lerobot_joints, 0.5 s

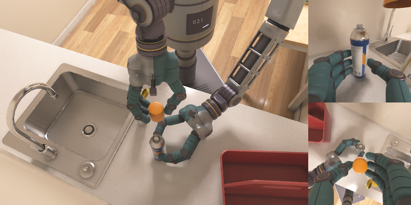R joints 57 28 56 113 -69 52 145, 662 -420 264, 26 -13 -96, -33 -94 4, 51, tips 0 -40 232, 37 34 234, 0 39 235, -37 34 234. L joints -6 86 15 79 99 39 -81, 733 -445 68, 21 -95 -22, -98 -22 0, 51, tips 0 41 231, 37 -37 234, 0 -39 234, -37 -38 234. Torso joints 240. Camera 1039 -497 968, -49 10 -86, 35 93 -10
{"right_j1.pos": 57.2, "right_j2.pos": 28.1, "right_j3.pos": 56.2, "right_j4.pos": 113.4, "right_j5.pos": -69.0, "right_j6.pos": 51.6, "right_j7.pos": 144.9, "right_grip.pos": 25, "right_thumb_x.pos": 0.0, "right_thumb_y.pos": -39.9, "right_thumb_z.pos": 231.7, "right_index_x.pos": 36.8, "right_index_y.pos": 33.6, "right_index_z.pos": 233.7, "right_middle_x.pos": 0.0, "right_middle_y.pos": 39.2, "right_middle_z.pos": 235.0, "right_ring_x.pos": -36.8, "right_ring_y.pos": 33.6, "right_ring_z.pos": 233.8, "left_j1.pos": -5.5, "left_j2.pos": 85.9, "left_j3.pos": 14.8, "left_j4.pos": 78.6, "left_j5.pos": 99.4, "left_j6.pos": 39.5, "left_j7.pos": -80.8, "left_grip.pos": 25, "left_thumb_x.pos": 0.0, "left_thumb_y.pos": 40.6, "left_thumb_z.pos": 230.9, "left_index_x.pos": 36.8, "left_index_y.pos": -37.5, "left_index_z.pos": 234.0, "left_middle_x.pos": 0.0, "left_middle_y.pos": -38.6, "left_middle_z.pos": 234.1, "left_ring_x.pos": -36.8, "left_ring_y.pos": -38.3, "left_ring_z.pos": 234.1, "t1.pos": 239.9}

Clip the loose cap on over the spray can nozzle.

{"right_j1.pos": 55.4, "right_j2.pos": 30.1, "right_j3.pos": 54.5, "right_j4.pos": 112.6, "right_j5.pos": -71.8, "right_j6.pos": 51.7, "right_j7.pos": 146.6, "right_grip.pos": 18, "right_thumb_x.pos": 0.0, "right_thumb_y.pos": -35.8, "right_thumb_z.pos": 230.8, "right_index_x.pos": 36.9, "right_index_y.pos": 32.5, "right_index_z.pos": 233.7, "right_middle_x.pos": 0.0, "right_middle_y.pos": 33.0, "right_middle_z.pos": 234.0, "right_ring_x.pos": -36.9, "right_ring_y.pos": 32.6, "right_ring_z.pos": 233.8, "left_j1.pos": -5.6, "left_j2.pos": 86.1, "left_j3.pos": 14.7, "left_j4.pos": 78.3, "left_j5.pos": 98.9, "left_j6.pos": 39.7, "left_j7.pos": -80.3, "left_grip.pos": 18, "left_thumb_x.pos": 0.0, "left_thumb_y.pos": 23.8, "left_thumb_z.pos": 226.2, "left_index_x.pos": 36.9, "left_index_y.pos": -29.1, "left_index_z.pos": 232.1, "left_middle_x.pos": 0.0, "left_middle_y.pos": -28.7, "left_middle_z.pos": 232.2, "left_ring_x.pos": -36.9, "left_ring_y.pos": -28.9, "left_ring_z.pos": 232.0, "t1.pos": 240.3}
